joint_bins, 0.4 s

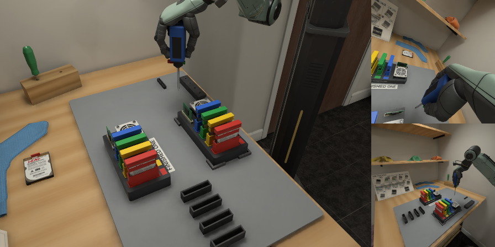R joints -74 -4 135 -34 -107 45, 280 325 248, 1 1 -100, 98 20 1, 35, tips 19 27 148, 29 82 150, 6 81 150, -14 52 68. Torso joints 829. Base. Camera 13 1063 649, 24 -72 -65, -95 -31 0

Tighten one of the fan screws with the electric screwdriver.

103 117 126 124 132 144 45 128 128 128 128 128 128 128 128 128 128 128 128 128 128 128 128
